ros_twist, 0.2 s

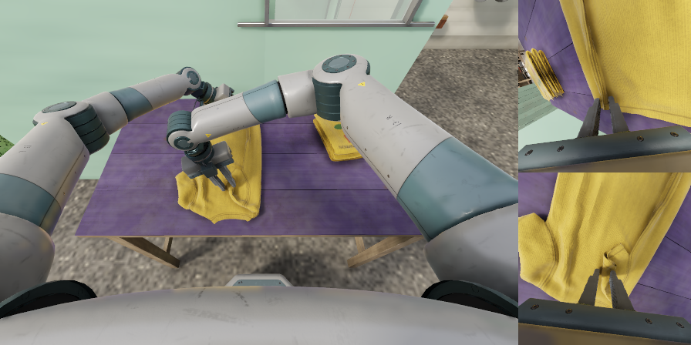R 466 103 30, 0 -26 -97, 26 -93 25, 24. L 760 53 27, 11 -68 -73, 11 74 -67, 20. Base. Head 0 58. Camera 126 2 651, 53 0 -85, 0 -100 0

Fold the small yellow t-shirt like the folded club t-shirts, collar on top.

right_twist: {linear: {x: 0.000, y: 0.013, z: 0.010}, angular: {x: 0.00, y: 0.00, z: 0.00}}
right_gripper: {position: 0.028}
left_twist: {linear: {x: 0.000, y: 0.014, z: 0.021}, angular: {x: 0.00, y: 0.00, z: 0.00}}
left_gripper: {position: 0.027}
cmd_vel: {linear: {x: 0.000, y: 0.000}, angular: {z: 0.00}}
head: {pan: 0.00, tilt: 0.00}
